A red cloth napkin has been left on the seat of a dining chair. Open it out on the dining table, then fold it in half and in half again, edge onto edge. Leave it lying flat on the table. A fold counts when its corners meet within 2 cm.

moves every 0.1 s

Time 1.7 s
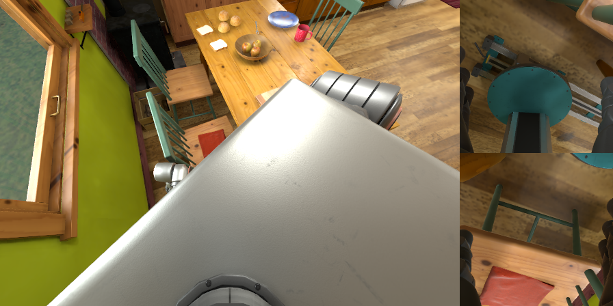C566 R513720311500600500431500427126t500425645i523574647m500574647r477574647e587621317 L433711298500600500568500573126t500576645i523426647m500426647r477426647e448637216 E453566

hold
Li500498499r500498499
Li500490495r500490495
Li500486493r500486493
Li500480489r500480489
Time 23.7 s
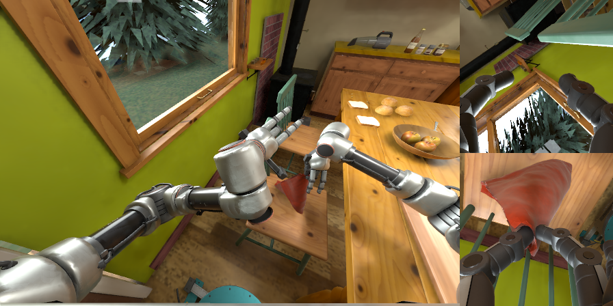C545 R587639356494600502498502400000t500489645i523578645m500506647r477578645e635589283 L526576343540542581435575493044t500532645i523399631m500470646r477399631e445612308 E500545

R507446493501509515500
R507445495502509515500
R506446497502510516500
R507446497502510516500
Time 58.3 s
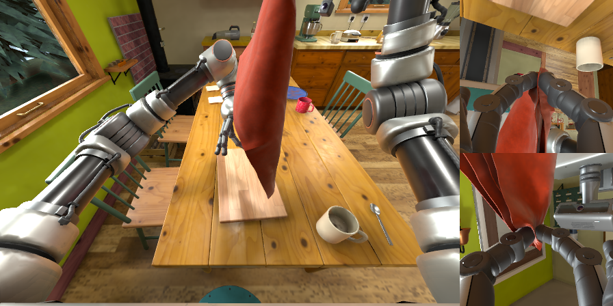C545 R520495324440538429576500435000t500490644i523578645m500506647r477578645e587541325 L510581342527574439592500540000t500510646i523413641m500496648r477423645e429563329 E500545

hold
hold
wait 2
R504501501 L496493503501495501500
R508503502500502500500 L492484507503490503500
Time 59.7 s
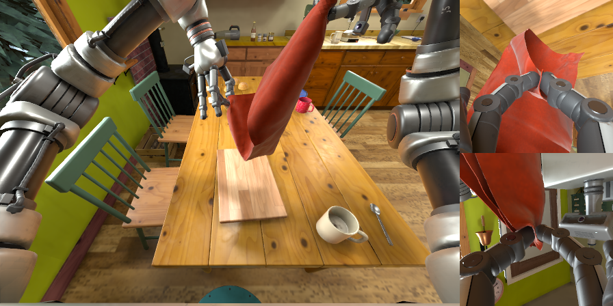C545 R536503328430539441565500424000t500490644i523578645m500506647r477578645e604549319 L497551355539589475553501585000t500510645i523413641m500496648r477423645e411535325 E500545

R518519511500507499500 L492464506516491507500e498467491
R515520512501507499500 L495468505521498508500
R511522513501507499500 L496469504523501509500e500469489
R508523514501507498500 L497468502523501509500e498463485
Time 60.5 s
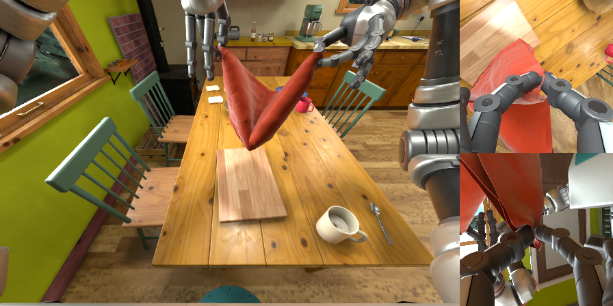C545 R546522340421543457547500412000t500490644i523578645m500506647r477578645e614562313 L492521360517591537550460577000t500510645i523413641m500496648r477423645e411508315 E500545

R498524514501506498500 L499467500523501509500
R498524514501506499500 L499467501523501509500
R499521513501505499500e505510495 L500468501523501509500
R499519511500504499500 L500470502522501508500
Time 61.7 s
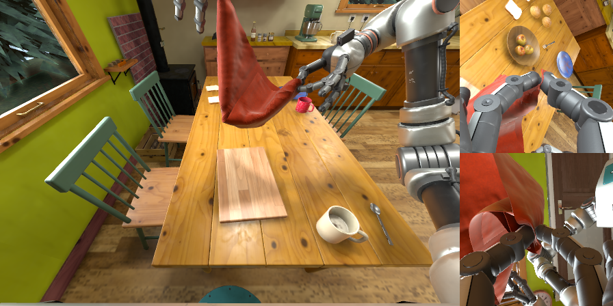C545 R544539351417547470534500406000t500490644i523578645m500506647r477578645e616570310 L491494362500553585565435540000t500510645i523413641m500496648r477423645e412496307 E500545

hold
hold
R499499500
hold
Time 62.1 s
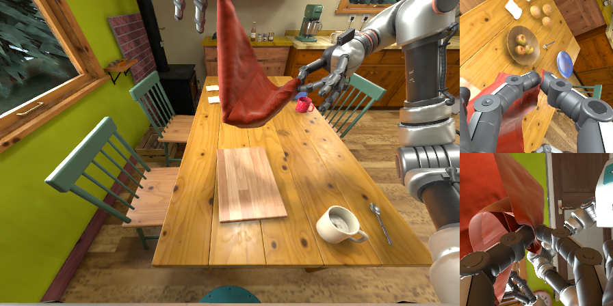C545 R544539351417547470534500406000t500490644i523578645m500506647r477578645e616570310 L491494362500553585565435540000t500510645i523413641m500496648r477423645e412496307 E500545

hold
hold
hold
hold
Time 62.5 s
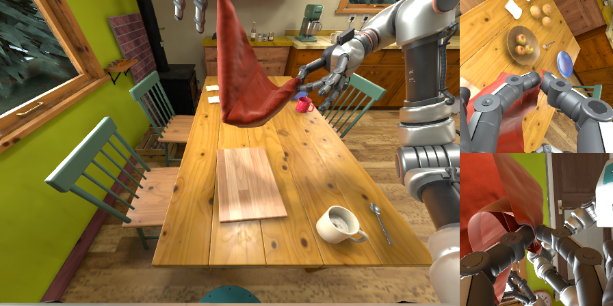C545 R544539351417547470534500406000t500490644i523578645m500506647r477578645e616570310 L491494362500553585565435540000t500510645i523413641m500496648r477423645e412496307 E500545

hold
hold
hold
hold
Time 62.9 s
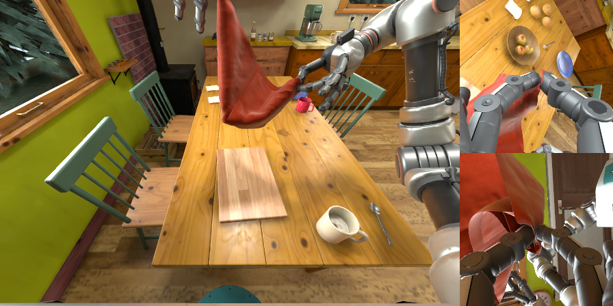C545 R544539351417547470534500406000t500490644i523578645m500506647r477578645e616570310 L491494362500553585565435540000t500510645i523413641m500496648r477423645e412496307 E500545

hold
hold
hold
hold
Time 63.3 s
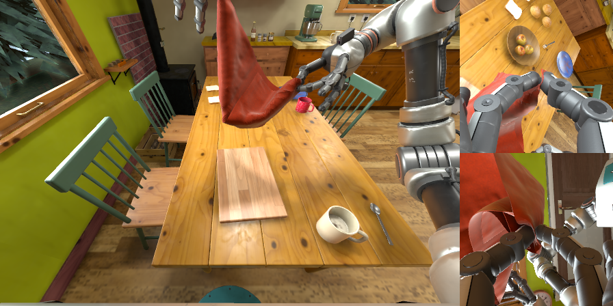C545 R544539351417547470534500406000t500490644i523578645m500506647r477578645e616570310 L491494362500553585565435540000t500510645i523413641m500496648r477423645e412496307 E500545

hold
hold
R499502500
R494509501500502500500
R488517502500504500500
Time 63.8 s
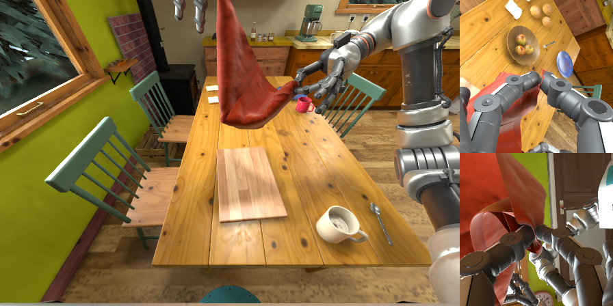C545 R542542351416547471532500405000t500490644i523578645m500506647r477578645e616572310 L491494362500553585565435540000t500510645i523413641m500496648r477423645e412496307 E500545

R483526502500506500500
R480532503500508500500
R480533503500509500500e504522489
R483530503500508500500t500525486m500461471e505518489
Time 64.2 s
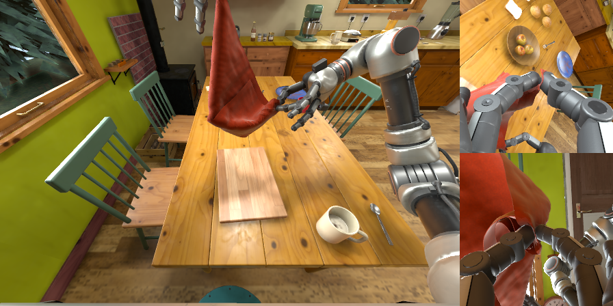C545 R534555353414547481521500402000t500490644i523578645m500506647r477578645e617581306 L491494362500553585565435540000t500510645i523413641m500496648r477423645e412496307 E500545

R491523503500505500500t500515492i500506497m500474482r500506497
R498517503500503500500t500494499i500514492m500501496r500514492
R503513504t500480501i500521487m500522499r500521487
R506511503t500477501i500515491m500526500r500515491
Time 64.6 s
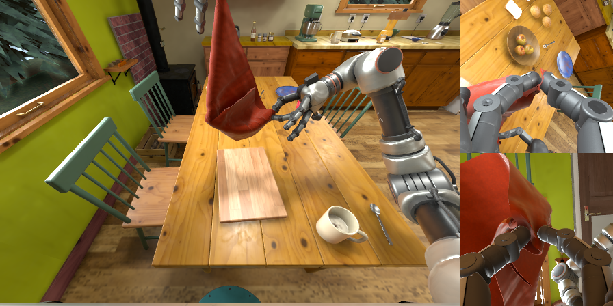C545 R533563354413547484517500402017t500481644i523594636m500515646r477594636e618586303 L491494362500553585565435540000t500510645i523413641m500496648r477423645e412496307 E500545

R508509503t500481501i500510493m500524501r500510493
R509509503t500491500i500506495m500511500r500506495
R510509503500501500500m500503500
R512510503500502501500
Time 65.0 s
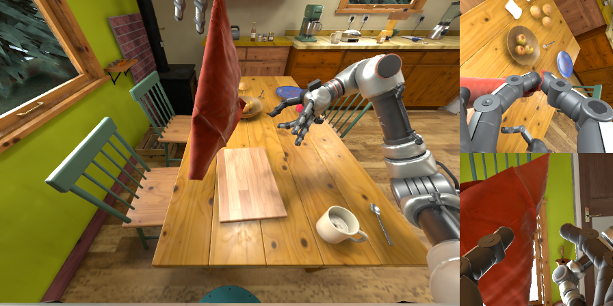C545 R537566355413547485517500401045t500468645i523601631m500531646r477601631e620588301 L491494362500553585565435540000t500510645i523413641m500496648r477423645e412496307 E500545

R520512503500504501500
R529516503500507502500
R535518504500509503500
R536518504500509503500
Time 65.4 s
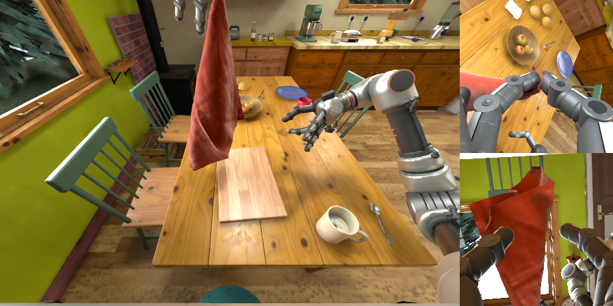C545 R550574357410543495506500400046t500468645i523601630m500531646r477601630e626592292 L491494362500553585565435540000t500510645i523413641m500496648r477423645e412496307 E500545

R528514503500507502500
R517509501500504501500
R508504501500502500500
hold
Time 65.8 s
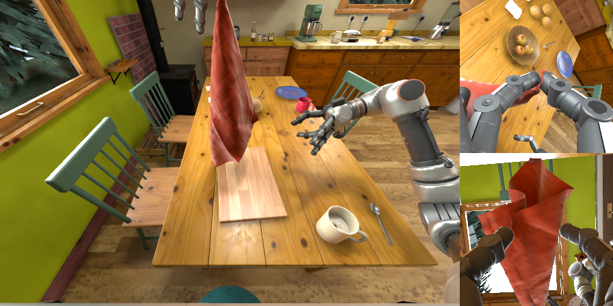C545 R557577358409542500500500400046t500468645i523601630m500531646r477601630e631594285 L491494362500553585565435540000t500510645i523413641m500496648r477423645e412496307 E500545

R500501500
hold
hold
hold
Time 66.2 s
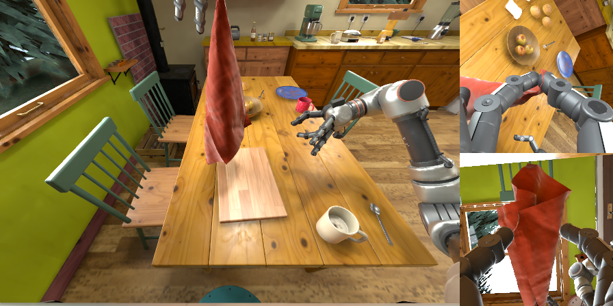C545 R557577358409542500500500400046t500468645i523601630m500531646r477601630e631594285 L491494362500553585565435540000t500510645i523413641m500496648r477423645e412496307 E500545

hold
hold
hold
hold
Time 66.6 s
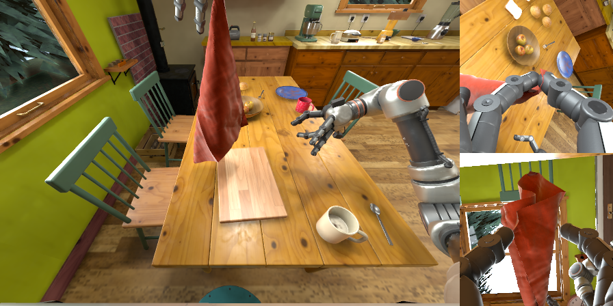C545 R557577358409542500500500400046t500468645i523601630m500531646r477601630e631594285 L491494362500553585565435540000t500510645i523413641m500496648r477423645e412496307 E500545

hold
hold
hold
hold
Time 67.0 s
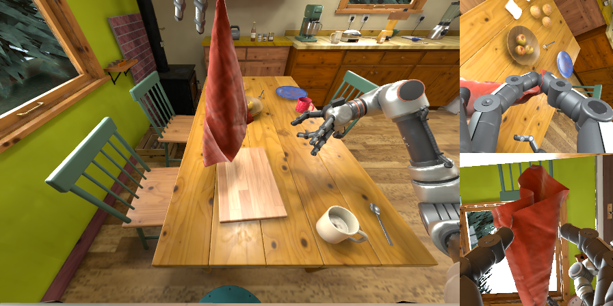C545 R557577358409542500500500400046t500468645i523601630m500531646r477601630e631594285 L491494362500553585565435540000t500510645i523413641m500496648r477423645e412496307 E500545

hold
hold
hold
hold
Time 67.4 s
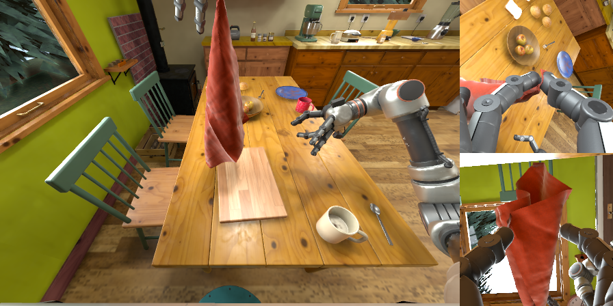C545 R557577358409542500500500400046t500468645i523601630m500531646r477601630e631594285 L491494362500553585565435540000t500510645i523413641m500496648r477423645e412496307 E500545

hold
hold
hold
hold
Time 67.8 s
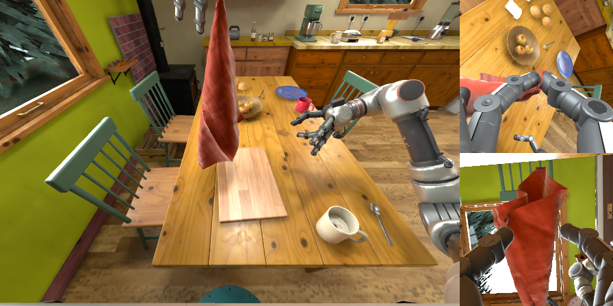C545 R557577358409542500500500400046t500468645i523601630m500531646r477601630e631594285 L491494362500553585565435540000t500510645i523413641m500496648r477423645e412496307 E500545

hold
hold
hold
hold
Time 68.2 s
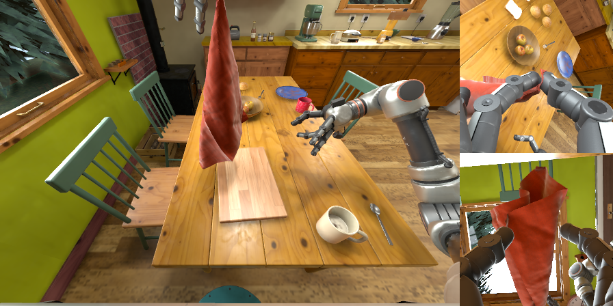C545 R557577358409542500500500400046t500468645i523601630m500531646r477601630e631594285 L491494362500553585565435540000t500510645i523413641m500496648r477423645e412496307 E500545

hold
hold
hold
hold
